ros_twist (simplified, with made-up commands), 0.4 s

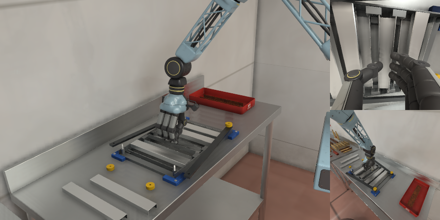R 701 -4 56, 3 16 -99, 20 97 16, 16, tips 0 -18 175, 30 22 178, 0 22 178, -30 22 178. Camera 169 1003 665, 45 -80 -40, -88 -47 -5

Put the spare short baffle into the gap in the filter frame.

twist: {linear: {x: -0.001, y: -0.002, z: -0.004}, angular: {x: -0.18, y: 0.04, z: 0.00}}
gripper: {position: 0.002}
thumb: {thumb_x: 0.000, thumb_y: 0.000, thumb_z: 0.000}
index: {index_x: 0.000, index_y: 0.000, index_z: 0.000}
middle: {middle_x: 0.000, middle_y: 0.000, middle_z: 0.000}
ring: {ring_x: 0.000, ring_y: 0.000, ring_z: 0.000}
